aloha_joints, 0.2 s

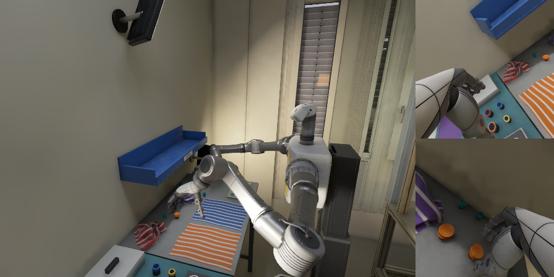R joints 49 54 -46 85 -135 57 -140, 734 -274 65, 10 0 -100, 100 1 10, 49, tips 13 18 134, 25 83 135, 6 83 135, -11 84 132. L joints -1 85 23 133 77 -81 41, 489 466 315, 0 0 -100, -100 0 0, 104, tips 9 10 133, 25 -112 135, 7 -113 135, -11 -113 131. Torso joints 753. Base. Camera 159 1179 831, 31 -91 -28, -95 -32 -1
[-0.018, 1.484, 0.399, 2.319, 1.340, -1.421, 0.717, 1.00, 0.009, 0.010, 0.133, 0.025, -0.112, 0.135, 0.007, -0.113, 0.135, -0.011, -0.113, 0.131, 0.855, 0.951, -0.802, 1.482, -2.358, 0.991, -2.438, 0.47, 0.013, 0.018, 0.134, 0.025, 0.083, 0.135, 0.006, 0.083, 0.135, -0.011, 0.084, 0.132, 0.753, 0.000, 0.000, 0.000]

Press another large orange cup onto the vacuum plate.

[-0.018, 1.484, 0.399, 2.318, 1.340, -1.421, 0.716, 1.00, 0.009, 0.010, 0.133, 0.025, -0.112, 0.135, 0.007, -0.113, 0.135, -0.011, -0.113, 0.131, 0.842, 0.932, -0.812, 1.450, -2.382, 0.952, -2.439, 0.48, 0.013, 0.018, 0.134, 0.026, 0.083, 0.135, 0.006, 0.083, 0.135, -0.011, 0.084, 0.131, 0.753, 0.000, 0.000, 0.000]
